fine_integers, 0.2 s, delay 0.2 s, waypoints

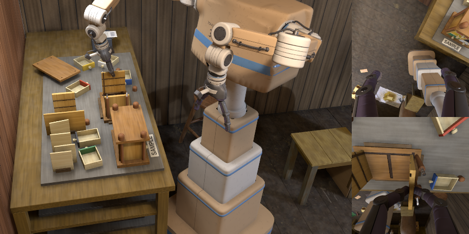R 317 -464 154, -24 10 -96, -47 -88 2, 3, tips 0 -8 145, 0 11 145. L 360 195 322, 0 0 -100, 0 -100 0, 126, tips 0 75 146, 0 -74 147. Base. Camera 1243 956 1205, -54 -58 -61, -75 66 4
31673,-46359,15373,-29820,7434,4055,315,0,-843,14527,0,1132,14549,35966,19531,32222,-31412,-4,39,12610,0,7457,14601,0,-7405,14655,0,0,0

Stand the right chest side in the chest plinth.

31592,-46846,14379,-29801,7446,4011,0,0,913,13581,0,-1398,13159,35978,19541,32227,-31418,-7,16,12610,0,7457,14601,0,-7405,14655,-1,5,2
